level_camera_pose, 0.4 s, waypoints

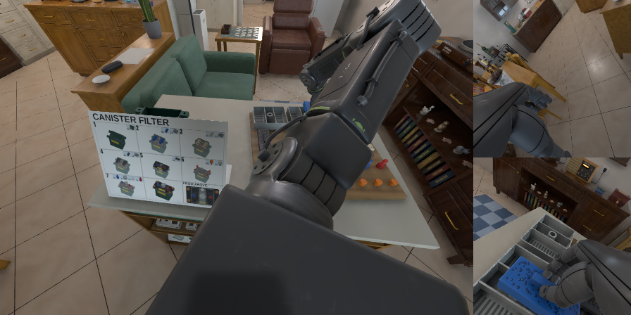R 336 453 640, -9 96 26, 100 9 0, 7, tips 13 30 104, 19 50 105, 5 49 105, -8 34 48, -18 35 43. L -523 159 -83, 0 100 0, 89 0 -45, 81, tips 13 10 103, 18 -89 104, 3 -90 105, -11 -90 102, -24 -88 86. Base. Head -63 52. Camera 1403, 0 78 62, 100 0 0
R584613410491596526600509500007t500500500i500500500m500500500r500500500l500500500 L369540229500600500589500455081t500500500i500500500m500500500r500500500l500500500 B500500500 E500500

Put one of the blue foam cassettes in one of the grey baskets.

R596618420488595529599512501000t502518493i499492497m500492496l500499501 E501500
